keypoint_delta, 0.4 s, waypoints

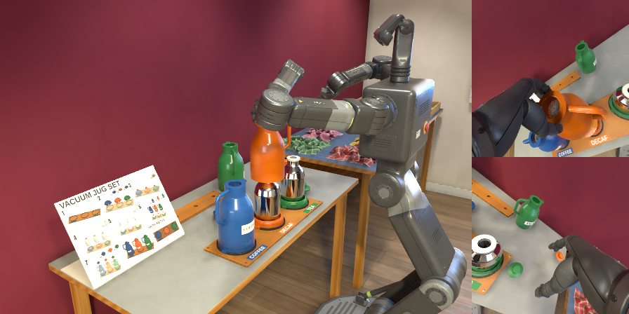R 339 468 1786, 0 100 0, -81 0 59, 91, tips 15 -7 124, 24 98 127, 6 100 125, -10 40 66, -22 39 60. L 112 379 1484, 1 100 1, 83 -1 -56, 67, tips 14 -6 124, 23 -88 125, 6 -88 125, -10 -43 56, -22 -42 51. Base. Camera 811, -1 33 94, 100 2 0

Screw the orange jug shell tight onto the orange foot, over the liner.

R500500500504500497496500502t500500500i500504499m500500500l500500500 L500615496499500535503500473t504454490i498525497m500522496r500500500l500500500 B500500500
